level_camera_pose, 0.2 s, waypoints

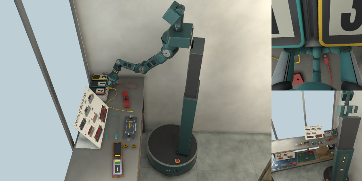R -299 1629 1783, -21 98 1, 58 12 81, 16, tips 0 -12 135, 15 9 135, 17 -10 121. Base. Camera 1646, -3 69 72, 100 5 0
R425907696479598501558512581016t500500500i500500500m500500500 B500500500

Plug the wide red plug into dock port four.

R422905696476597502558513581001t500515488i477488481
